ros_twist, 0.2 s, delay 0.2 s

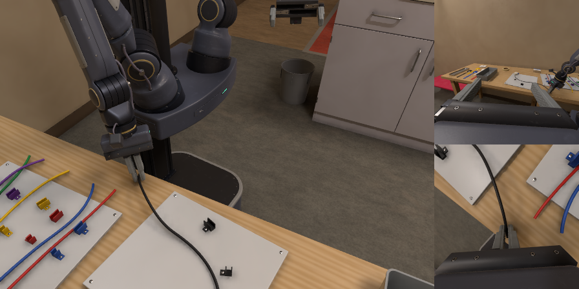R 208 -405 820, 25 -8 -96, -68 -72 -12, 6. L 396 47 1101, 38 -92 -7, -92 -37 -9, 110. Camera 683 -807 1429, -40 65 -65, 85 53 1

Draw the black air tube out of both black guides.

right_twist: {linear: {x: -0.001, y: -0.004, z: 0.007}, angular: {x: 0.00, y: 0.00, z: 0.00}}
right_gripper: {position: 0.022}
left_twist: {linear: {x: 0.000, y: 0.000, z: 0.000}, angular: {x: 0.00, y: 0.00, z: 0.00}}
left_gripper: {position: 0.110}
